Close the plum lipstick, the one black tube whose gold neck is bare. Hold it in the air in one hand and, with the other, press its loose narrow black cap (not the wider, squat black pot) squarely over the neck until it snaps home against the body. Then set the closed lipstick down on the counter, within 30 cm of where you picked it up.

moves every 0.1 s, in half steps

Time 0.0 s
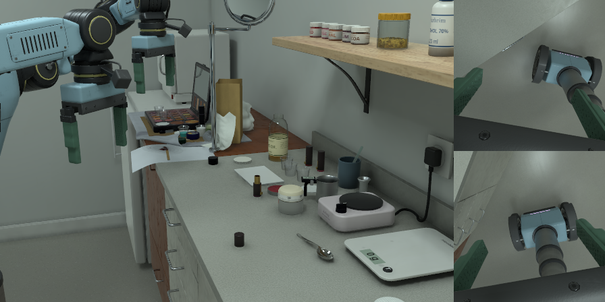C517 R441568478501600500451500413110e387523428 L454556575500600500450500413110e419514639

hold
R500504500 L500506500
R500518500e500518500 L500518500e500518500
R500534500e500536500 L500534500e500534500
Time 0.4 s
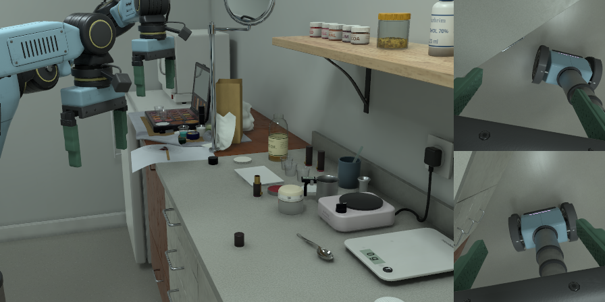C517 R441570478501600500451500413110e387525427 L454559575500600500450500413110e419516639

R500548500e500546500 L500546500e500544500
R500554500e500548498 L500552500e502550502
R500546500e500544500 L500546500e502546500
R500542500e500542500 L500544500e500542500
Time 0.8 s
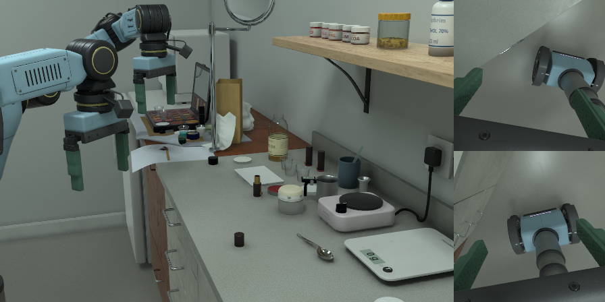C517 R441580478500600500451500413110e387535427 L454568575500600500450500413110e419526639

R500540500e500542500 L500542500e500542500
R500538500e500540500 L500536500e498538500
R500524500e500530502 L500522500e496528498
L500508500
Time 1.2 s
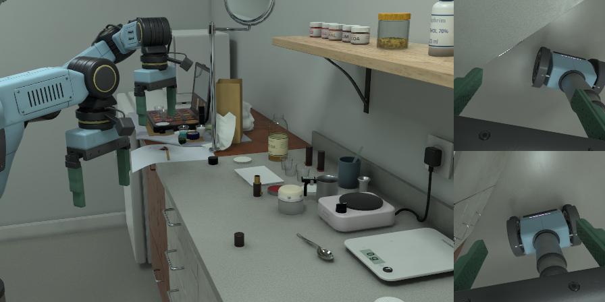C517 R441588478500600500451500413110e387543427 L454576575500600500450500413110e419534639

hold
hold
hold
hold
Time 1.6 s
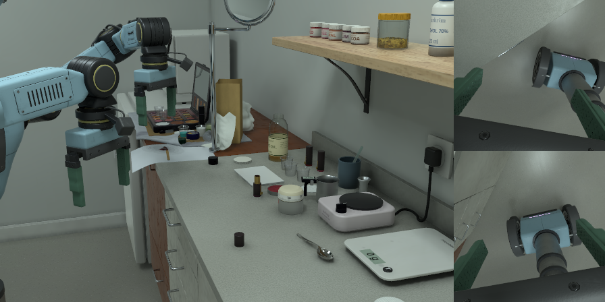C517 R441587478501600500451500413110e387543427 L454576575500600500450500413110e419534639

R527510512498492494500 L519516508496498494500
R554518526499484486489 L541534513493496487491
R571526538499478482500 L557546518491496481500
R575528538498476478484 L563548517492496479489e497552518
